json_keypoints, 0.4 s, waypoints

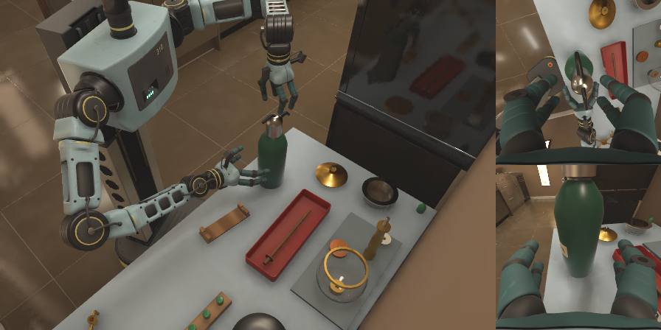R 408 4 147, 46 84 -28, 88 -48 0, 112, tips 19 -64 131, 19 64 131, -19 65 131, -19 -64 131. L 451 100 343, 6 -2 -100, 80 -59 6, 59, tips 19 38 131, 19 -37 131, -19 -38 131, -19 38 131. Base. Camera 677 -713 1041, -24 60 -76, 93 36 0
{"right": {"points": [351.9, -97.0, 180.8, 350.1, 35.6, 146.8, 465.4, -28.1, 147.3], "thumb": [18.6, -64.1, 130.9], "index": [18.6, 64.2, 131.2], "middle": [-18.6, 64.7, 131.5], "ring": [-18.6, -64.4, 131.2]}, "left": {"points": [444.7, 102.9, 462.8, 483.1, 76.5, 345.4, 419.4, 123.3, 340.7], "thumb": [18.8, 37.9, 130.8], "index": [18.6, -37.4, 130.9], "middle": [-18.6, -37.7, 130.9], "ring": [-18.6, 37.7, 131.0]}, "base": [0.0, 0.0, 0.000]}

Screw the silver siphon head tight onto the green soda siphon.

{"right": {"points": [334.1, -133.5, 276.7, 322.7, -11.5, 216.1, 439.5, -71.1, 215.9], "index": [18.6, 64.1, 131.3], "middle": [-18.6, 64.5, 131.6], "ring": [-18.6, -64.0, 131.4]}, "left": {"points": [416.9, 197.0, 490.9, 481.2, 160.3, 388.4, 420.6, 206.3, 364.8], "thumb": [18.9, 38.3, 130.8], "index": [18.6, -37.8, 130.9], "middle": [-18.6, -38.1, 131.0], "ring": [-18.6, 38.0, 131.0]}, "base": [-0.2, 0.3, 0.000]}
